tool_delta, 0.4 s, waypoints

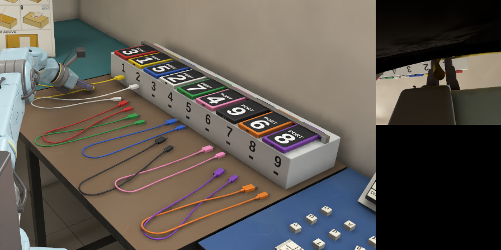R -266 657 1444, 71 53 46, -55 1 84, 11. Base. Camera 679, 3 47 88, 100 -6 0

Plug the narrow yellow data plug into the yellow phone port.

R413454516494500497489 B500500500
